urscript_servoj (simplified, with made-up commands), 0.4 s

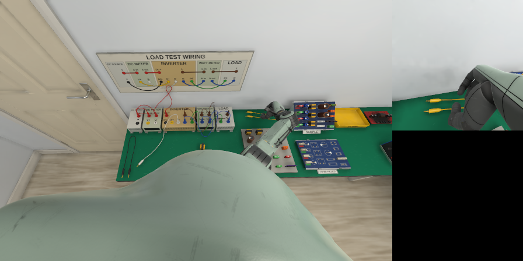R joints 31 36 46 37 -49 -21, 765 -255 109, 21 36 -91, 94 -34 8, 11, tips 22 35 128, 23 77 130, 8 53 90, -14 48 80. Torso joints 770. Base. Head 15 61. Camera 93 17 932, 46 12 -88, 26 -97 0
servoj([0.5455, 0.6365, 0.8079, 0.6472, -0.8527, -0.3584])
rq_move(231)
set_thumb([0.022, 0.035, 0.128])
set_index([0.023, 0.077, 0.130])
set_middle([0.008, 0.053, 0.090])
set_ring([-0.014, 0.048, 0.080])
set_torso([0.770])
set_base([0.000, 0.000, 0.0000])
set_head([0.2631, 1.0722])

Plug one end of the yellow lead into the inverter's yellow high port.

servoj([0.5454, 0.6286, 0.8460, 0.6310, -0.8764, -0.3341])
set_thumb([0.023, 0.035, 0.128])
set_index([0.023, 0.078, 0.130])
set_ring([-0.014, 0.049, 0.079])
set_torso([0.727])
set_base([0.000, 0.000, 0.0002])
set_head([0.2653, 1.0722])
